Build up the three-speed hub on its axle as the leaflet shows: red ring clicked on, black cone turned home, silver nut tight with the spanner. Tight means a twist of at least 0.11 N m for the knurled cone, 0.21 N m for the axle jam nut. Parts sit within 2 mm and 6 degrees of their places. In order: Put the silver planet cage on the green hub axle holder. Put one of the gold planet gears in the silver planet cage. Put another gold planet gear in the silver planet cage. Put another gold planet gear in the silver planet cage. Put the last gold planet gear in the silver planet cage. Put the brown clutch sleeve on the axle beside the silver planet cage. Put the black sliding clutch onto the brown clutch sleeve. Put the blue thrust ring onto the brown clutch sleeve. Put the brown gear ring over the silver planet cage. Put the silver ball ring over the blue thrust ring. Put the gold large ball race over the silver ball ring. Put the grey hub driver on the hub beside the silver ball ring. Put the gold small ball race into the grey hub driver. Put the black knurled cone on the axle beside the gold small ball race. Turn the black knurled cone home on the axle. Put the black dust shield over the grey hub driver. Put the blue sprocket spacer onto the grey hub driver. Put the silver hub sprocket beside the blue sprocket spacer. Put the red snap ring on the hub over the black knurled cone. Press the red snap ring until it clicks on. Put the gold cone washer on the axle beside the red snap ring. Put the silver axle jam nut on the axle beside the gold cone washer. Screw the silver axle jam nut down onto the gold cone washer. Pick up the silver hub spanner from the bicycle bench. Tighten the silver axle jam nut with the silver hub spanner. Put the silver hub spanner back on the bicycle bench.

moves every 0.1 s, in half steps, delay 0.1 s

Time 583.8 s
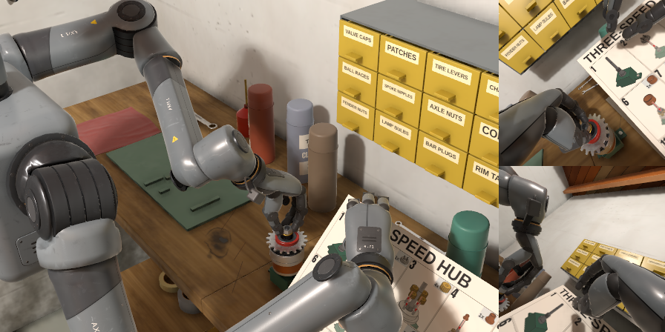C533 R540661451516556581509417556013t517532624i525561624m506561624r486561621e452684386 L510684479500600500411500455007t516466623i525438625m506446623r487459560e440606541

L499498493500612500500t501490497e459478550
L499498493500596500500i499509497m500499501
L497498492499572501500r500499499
L497498492499556501500e500452483
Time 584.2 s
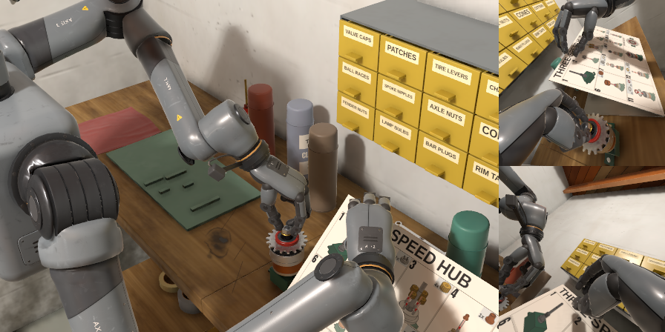C533 R541662451516556581509417556013t517532624i525561624m506561624r486561621e452684386 L510684480500600501405499532007t518465623i525436626m506448623r487458557e432601552

L497498492497550500500e507440467
L499498493500548500500t499490497i499511497m500497502e510456467
L499498493500546500500i499513496e506504494
L497500492500544500500e500554523
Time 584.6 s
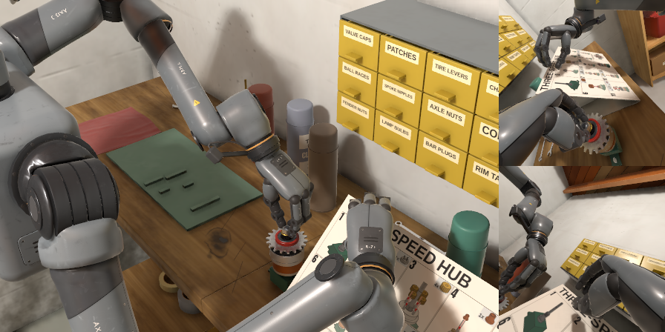C533 R541662451516556581509417556013t517532624i525561624m506561624r486561621e452684386 L510683480500600500425500566004t516464623i525436626m506451622r486458557e433591547

L494500492501544501500t502490497i499513496m500493503e500584531
L493500493500546503500i499511497m500492504e503592523
L493502493500552503500e504598510
L493502493503572503500e516604484
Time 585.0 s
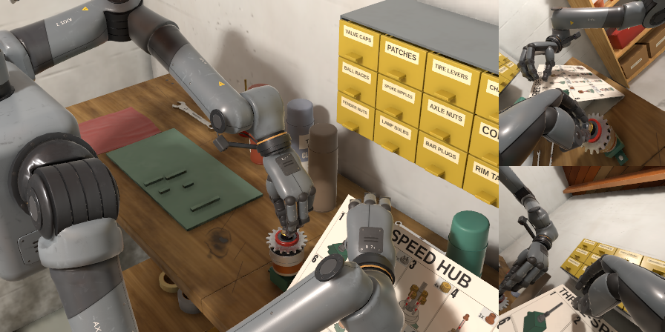C533 R541662451516556581509417556013t517532624i525561624m506561624r486561621e452684386 L511683480501600500451500587003t517464623i525437626m506452621r486458557e433606552

L491504494501586504500t500492498i499509498m500494503e534576455
L490504493499560504500t500498499i500504499m500498501e524536462
Lt500501500i500501500m500499500
Lt500501500i500500499m500498501
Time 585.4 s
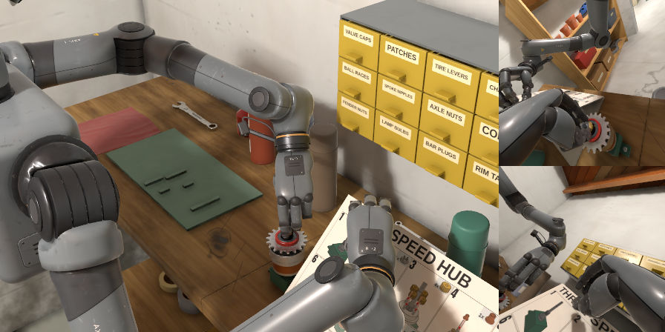C533 R541662450516556581509417556013t517532624i525561624m506561624r486561621e452684386 L511683479501600500499500600005t517465623i525435626m506453621r486458557e437621547

Lt500500499i500498500m500496501
Lt500501500i500497500m500495502
Lt500504500i500495500m500488503r500501502
Lt500506500i500498499m500480504r500501505
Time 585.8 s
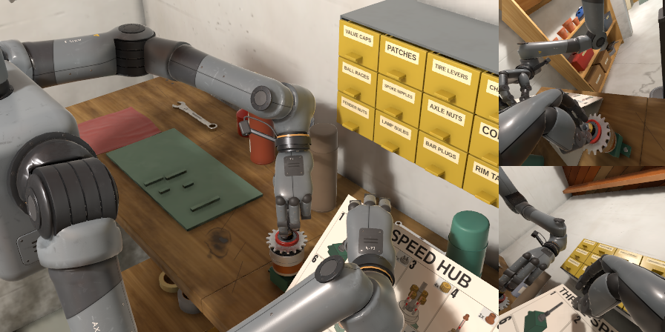C533 R541662450516556581509417556013t517532624i525561624m506561624r486561621e451684386 L511683479501600500501500600008t517468623i525434626m506453620r486458557e438621546

Lt500506500i500501499m500476505r500502506
Lt500502500m500478505r500501506
Lt500499500i500502499m500492502r500501505
Lm500503500
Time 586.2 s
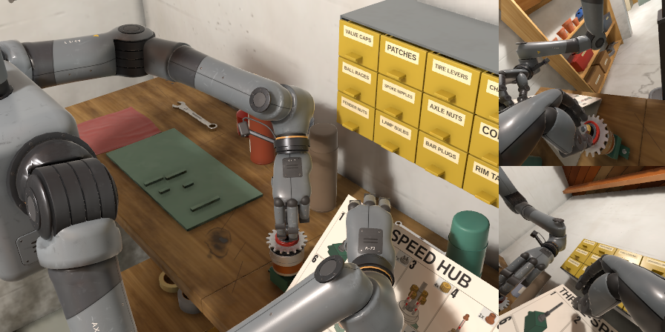C533 R540662450516556581509417555013t517532624i525561624m506561624r486561621e451684386 L510683478500600500501500600026t517474624i525433625m506430624r487460563e437621546

Li500501500m500507500r500500502
Lr500500501
hold
hold
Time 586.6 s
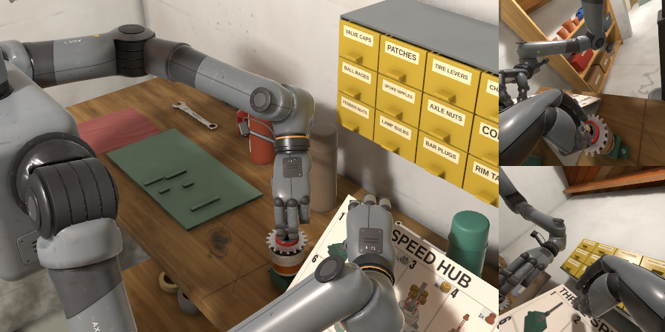C533 R541662450516556581509417556013t517532624i525561624m506561624r486561621e451684386 L510683479500600500501500600022t517472623i525434625m506434625r487460566e437621546

hold
L501480501
L501462501
L499462501
L497472500
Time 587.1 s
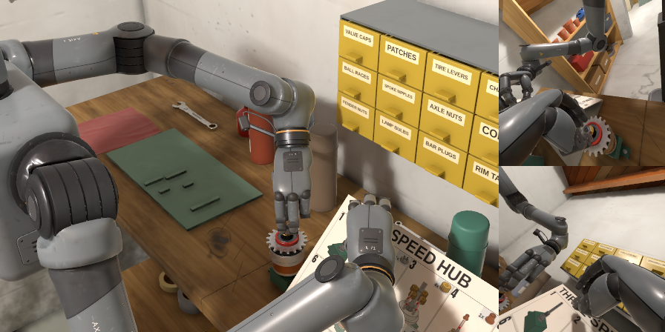C533 R541662450516556581509417556013t517532624i525561624m506561624r486561621e451684386 L510679479500600500501500600021t517472623i525434625m506434625r487460566e437619547

L499484499
hold
L500500500
hold
hold
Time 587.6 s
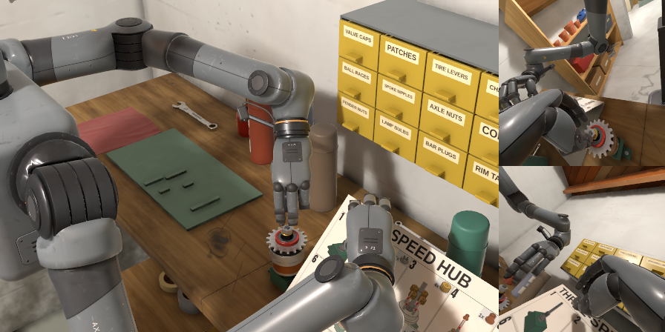C533 R541662450516556581509417556013t517532624i525561624m506561624r486561621e451684386 L510675479500600500501500600021t517472623i525434625m506434625r487460566e437618547

hold
hold
L499500499
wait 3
Lt499501500i500498500m500501499
Lt499510502i501489502m500508494
Lt499524502i502474502m500520477
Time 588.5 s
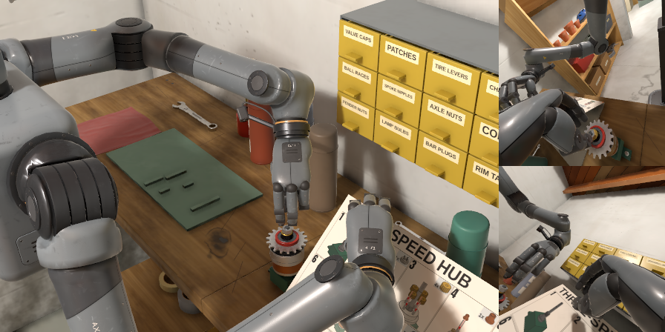C533 R541662450516556581509417556013t517532624i525561624m506561624r486561621e451684386 L510675479500600500501500600021t517472623i525434625m506434625r487460566e437618547

Lt500533500i503469500m500521460
Lt501532497i503472497m500513462
Lm500502477
Lm500501490
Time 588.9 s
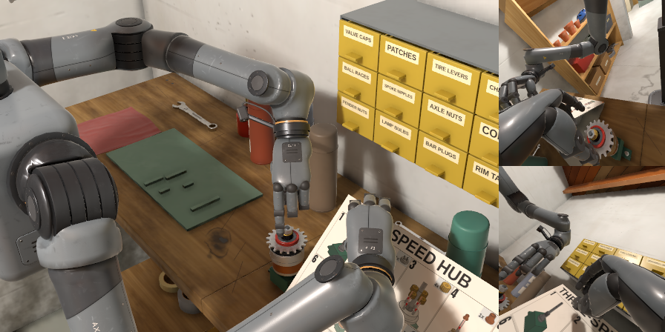C533 R541662450516556581509417556013t517532624i525561624m506561624r486561621e451684386 L510675479500600500501500600057t517503625i528402626m506457587r487460566e437618547

Lt500504499m500500495
Lm500500496
hold
hold
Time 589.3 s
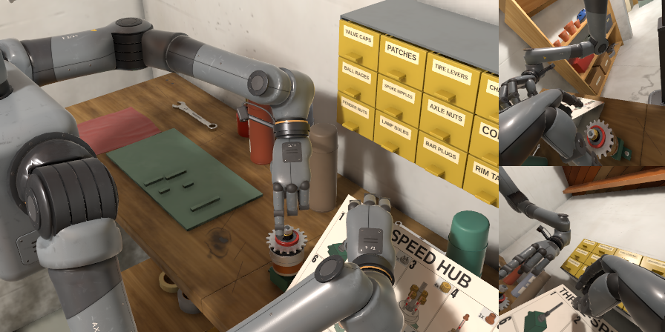C533 R541662450516556581509417556013t517532624i525561624m506561624r486561621e451684386 L510675479500600500501500600071t517513622i529395624m506456576r487460566e437618547

L496490510500496500500t500495501i500505501
L490482524500490500500t500489502i499510501
L482486550500482500500i499513501e465482547
L472496574500472500500t500488500i499512497e448480564
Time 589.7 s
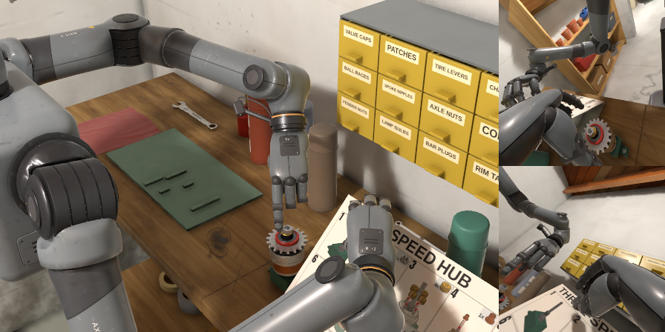C533 R541662450516556581509417555013t517532624i525561624m506561624r486561621e451684386 L508673482500600500495500600060t517506623i528403625m506456575r487460566e435617550

L466500588500466500500t500489494i499511491
L461504591499464501500t500489491i499512486
L458508588499464501500t500488485i499511487
L456512586500464500500t500489488i499510492e415482551
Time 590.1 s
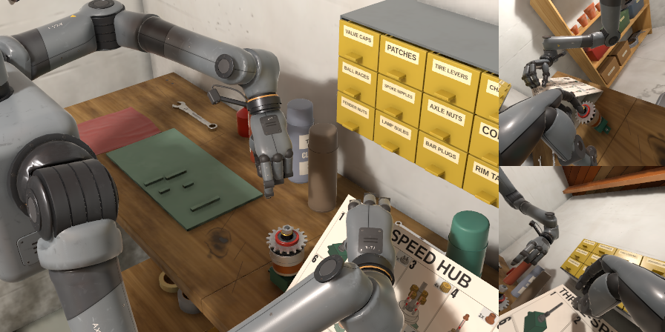C533 R541661450516556581509417556013t517532624i525561624m506561624r486561621e452684386 L501674502500600500470500595037t517491617i527420614m506456575r487460566e421614564

L455514585500464500500t500490492i499510497
L455514585500462500500t500490497i500506499
L454516586500464500500t500495500i500505500
L452516588500464500500t500497500e417484521
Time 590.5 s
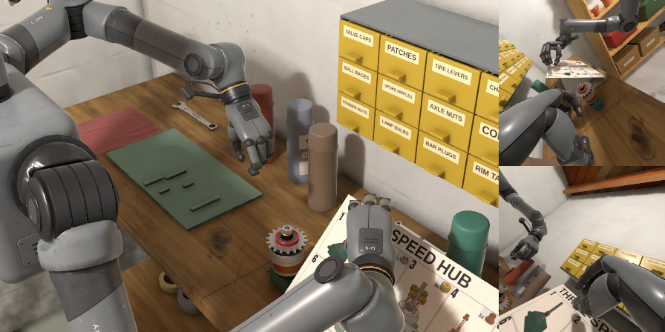C533 R541662450516556581509417555013t517532624i525561624m506561624r486561621e452685386 L492677521500600500444500583019t517479607i526430609m506456575r487460566e402610575

L454516586500464500500e421482514
L455514585500464500500t500499500e424484509
L456516586501462501500t500501499i500502499m500500499
L459516589501462501500t500498499i500504498m500500497r500500498
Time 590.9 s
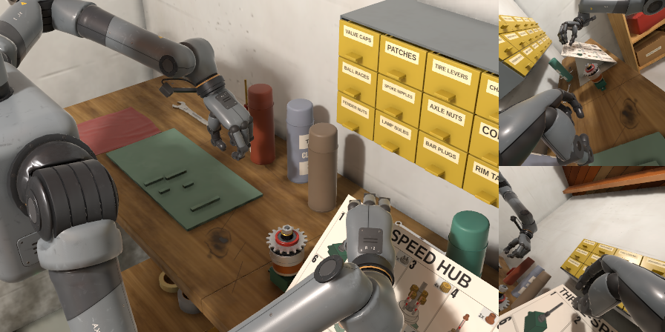C533 R541662450516556581509417555013t517532624i525561624m506561624r486561621e452684386 L482680540500600500423501564016t518477608i526432609m506456575r487460566e384607579

L462516589499464501500t500500499i500501500m500500499r500500501
L465516592500464500500t500499501i500498501m500500501r500500501
L468516592500464500500
L468514592500464500500m500500501
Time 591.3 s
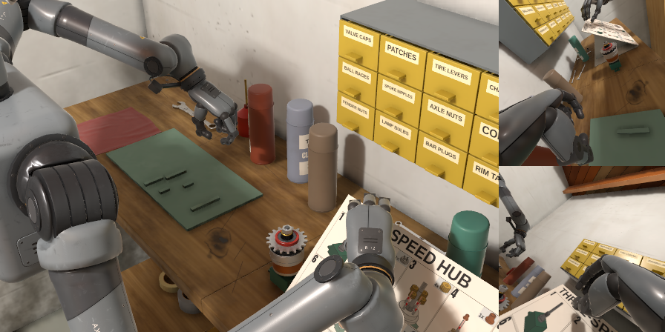C533 R541662450516556581509417555013t517532624i525561624m506561624r486561621e452684386 L474684560500600499408500540015t518476607i526433609m506456575r487460567e370606579

L466514591500464500500e467492493
L465516592500462500500
L468516592501462499500
L466518591501464501500
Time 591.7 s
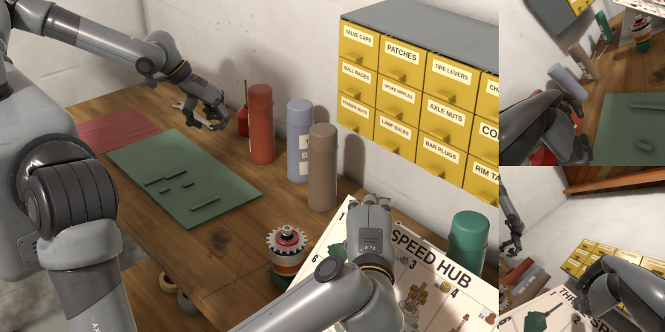C533 R541662450516556581509417555013t517532624i525561624m506561624r486561621e452684386 L467687581500600499401500512016t518476608i526432609m506456575r487460567e362605577

L468514592501464501500
L469514593500464500500
L469516593500462500500
L472514593501462499500
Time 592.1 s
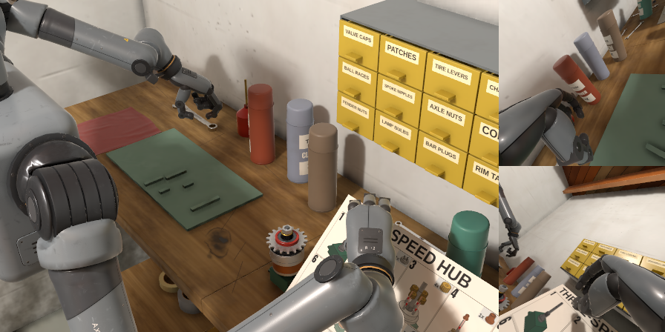C533 R541662450516556581509417556013t517532624i525561624m506561624r486561621e452684386 L461691601500600499401499485016t518476608i526432609m506456575r487460567e358606577

L476514595501464499500e508506503
L480514596501464499500
L482514595501464501500
L482516595501462501500
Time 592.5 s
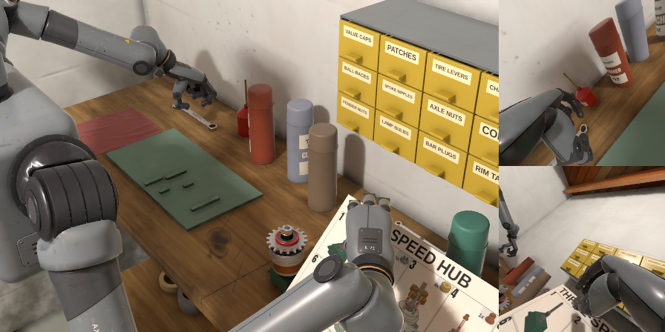C533 R541662450516556581509417556013t517532624i525561624m506561624r486561621e452685386 L456694622500600499409500458016t518476608i526432609m506456575r487460567e359608577

L482516595501462499500
L482516595501464499500
L482518589501464501500
L486522579501468501500
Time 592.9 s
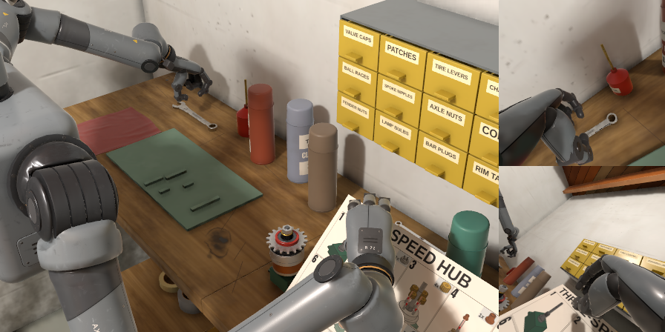C533 R541661450516556581509417556013t517532624i525561624m506561624r486561621e452685386 L452698643500600499425500434016t518476608i526432609m506456575r487460567e365613579

L490530558503478500500
L493540535503486500500
L497540517e528520503
L500532508500498500500e521512499
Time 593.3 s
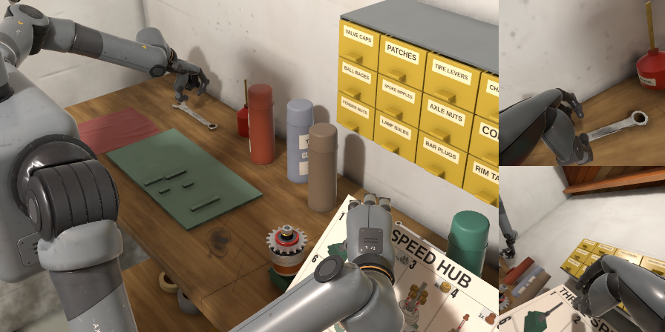C533 R541662450516556581509417556013t517532624i525561624m506561624r486561621e452685386 L450705654500600500436500423016t518476608i526432609m506456575r487460567e373620580

L500516503e508512500
Le500506500
hold
hold
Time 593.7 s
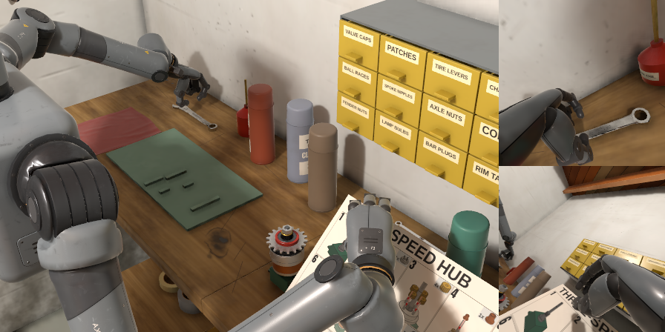C533 R541662450516556581509417556013t517532624i525561624m506561624r486561621e452684386 L450708655500600499436500423016t518476608i526432609m506456575r487460567e375622580

hold
hold
L503516500500504500500
L503530500500506500500
L503538497500504500500
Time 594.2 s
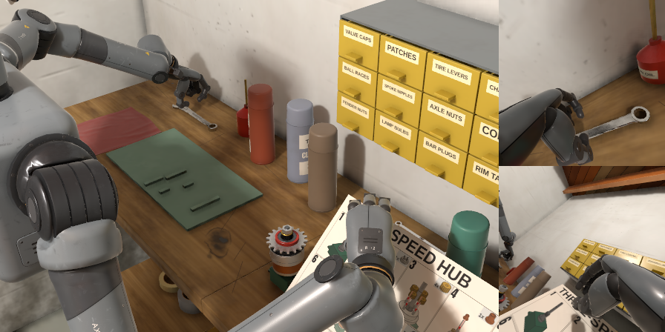C533 R541662450516556581509417555013t517532624i525561624m506561624r486561621e452684386 L451710655500600499435500424016t518476608i526432609m506456575r487460567e376623579

L500536500
L500530500
L500520500
L500514500
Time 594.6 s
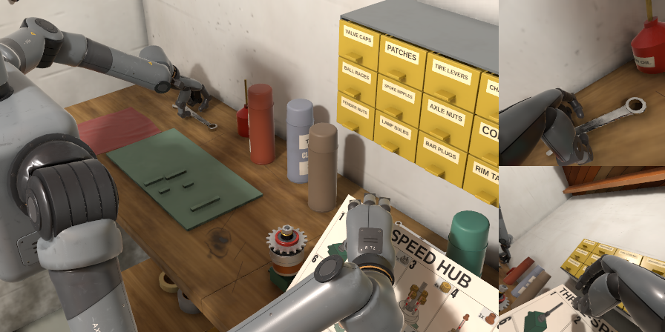C533 R541662450516556581509417556013t517532624i525561624m506561624r486561621e452684386 L451717654500600499434500425016t518476608i526432609m506456575r487460567e379627579

L499512501
hold
L501502499
hold
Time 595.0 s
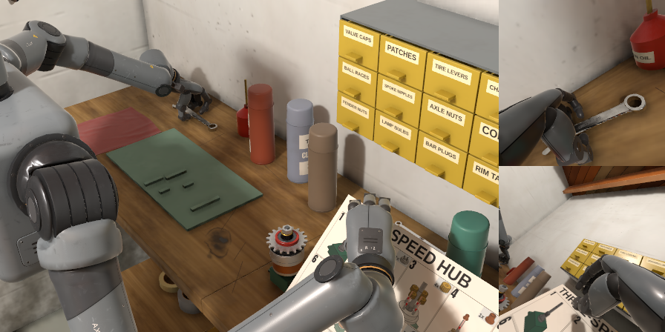C533 R541662450516556581509417556013t517532624i525561624m506561624r486561621e452684386 L451719655500600500434500425016t518476608i526432609m506456575r487460567e380629579

hold
L500502500
L500504500
hold
L500504500
hold
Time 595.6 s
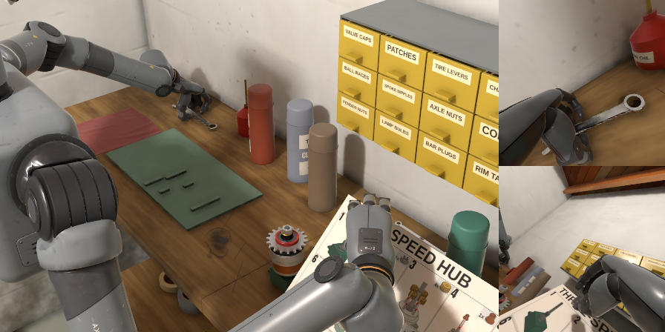C533 R541662450516556581509417555013t517532624i525561624m506561624r486561621e452684386 L451720654500600500434500425015t518475608i526432609m506456575r487460567e380629578

Lt500499500
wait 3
Lt500497500i500503500
Lt500495500i500505500
Lt500496500
Li500505500
Li500505500
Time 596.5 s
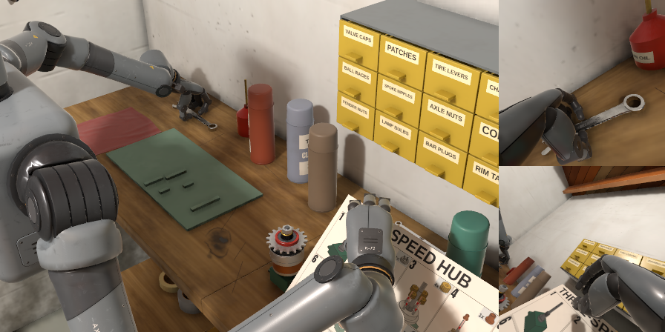C533 R541662450516556581509417555013t517532624i525561624m506561624r486561621e452684386 L451720654500600500434500425009t517471607i525436609m506456575r487460567e380629578

Lt500498500i500505500
Lt500503500i500505500
Lt500501500i500501500
Lt500499499i500502498m500500499r500500499
Lt501494498i500503498m500500497r500500497
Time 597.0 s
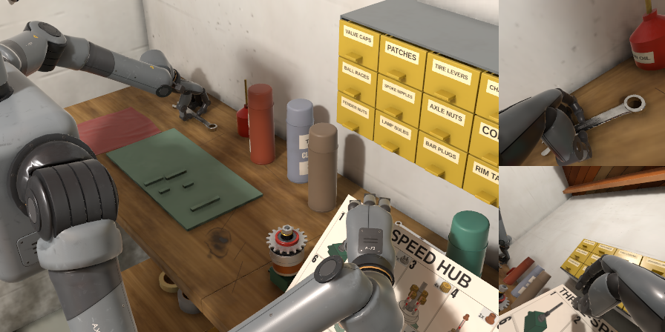C533 R541662450516556581509417555013t517532624i525561624m506561624r486561621e452684386 L451720655500600500434500425007t517472607i525441609m506456575r487460567e380629578

hold
Li500504499m500500497r500500497
Lm500500497r500500497
Lm500500497r500500497
